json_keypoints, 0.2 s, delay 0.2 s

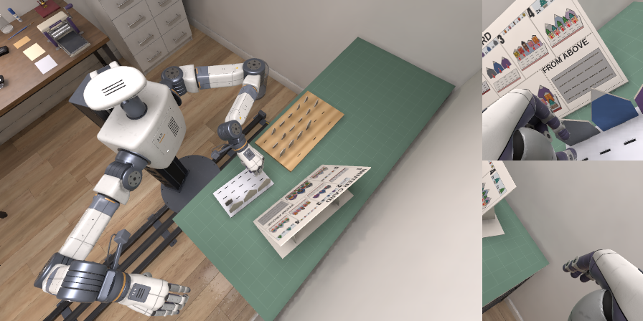R 402 -478 1164, 0 0 -100, 100 0 0, 96, tips 15 -12 123, 21 106 124, 4 106 125, -13 107 122, -28 104 102. L 492 -19 923, 11 -7 -99, -89 43 -13, 3, tips 15 -34 124, 16 -60 126, 6 -44 74, -10 -40 66, -22 -39 59. Base. Camera 629 -346 1877, -19 35 -92, 94 32 -8
{"right": {"points": [401.5, -478.6, 1283.7, 343.5, -478.5, 1163.7, 459.5, -478.4, 1163.8], "thumb": [14.9, -11.9, 123.1], "index": [21.1, 105.6, 124.2], "middle": [3.9, 106.2, 125.3], "ring": [-12.6, 106.7, 121.6], "little": [-28.1, 104.4, 102.2]}, "left": {"points": [478.8, -10.1, 1041.8, 482.1, -13.5, 921.3, 502.8, -23.6, 924.4], "thumb": [15.1, -33.8, 124.4], "index": [15.8, -60.0, 125.6], "middle": [6.3, -44.0, 73.6], "ring": [-10.0, -40.1, 65.9], "little": [-21.5, -39.5, 59.2]}, "base": [0.0, 0.0, 0.000]}

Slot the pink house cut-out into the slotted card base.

{"right": {"points": [401.6, -478.2, 1284.3, 343.6, -478.3, 1164.3, 459.6, -478.2, 1164.3]}, "left": {"points": [528.4, 78.2, 1042.3, 530.5, 76.4, 921.7, 551.8, 67.2, 924.5], "index": [15.5, -59.8, 125.6], "middle": [6.3, -44.0, 73.4], "ring": [-10.0, -40.2, 66.1], "little": [-21.3, -39.5, 58.9]}, "base": [-0.1, -0.1, 0.000]}
